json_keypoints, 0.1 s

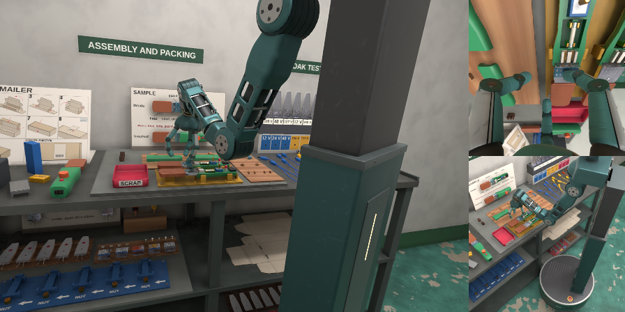R 504 -41 74, 7 17 -98, -56 82 10, 61, tips 0 -38 152, 35 20 155, -33 19 152. Base. Camera -313 537 357, 67 -70 -27, -70 -71 8
{"arm": {"points": [495.5, -60.5, 192.4, 527.0, -73.9, 70.5, 481.6, -7.3, 78.3], "thumb": [0.0, -38.2, 152.3], "index": [34.5, 19.9, 154.6], "middle": [-33.3, 19.2, 152.4]}, "base": [0.0, 0.0, 0.000]}

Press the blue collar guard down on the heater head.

{"arm": {"points": [493.2, -60.3, 200.2, 527.3, -74.8, 78.5, 479.9, -5.7, 86.1], "thumb": [0.0, -38.2, 152.2], "index": [38.8, 22.4, 156.5], "middle": [-33.5, 19.6, 152.4]}, "base": [-0.1, 0.0, 0.000]}
